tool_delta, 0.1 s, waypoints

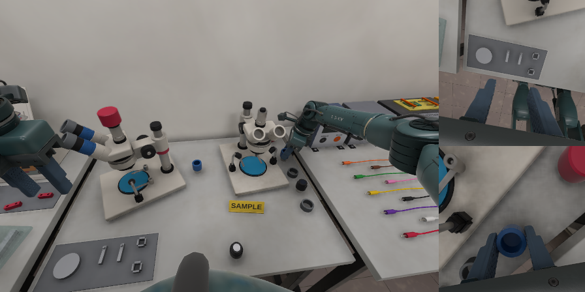R 264 507 542, -22 97 9, 39 0 92, 36. L -295 261 194, 1 100 0, 100 -1 9, 44. Base. Camera 1302, 0 65 76, 100 0 0

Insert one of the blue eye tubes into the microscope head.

R500500500500501500464 L501500500500500501500 B500500500
